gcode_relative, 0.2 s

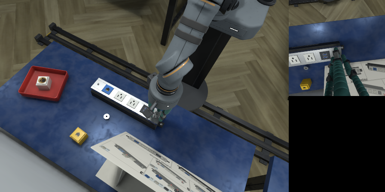R 606 -5 76, 1 0 -100, -59 81 -1, 31. Camera 916 53 751, -46 -18 -87, -49 87 8

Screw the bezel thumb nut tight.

G91 G1 X0.0 Y0.0 Z0.0 A-0.1 B0.0 C25.7 S37.0
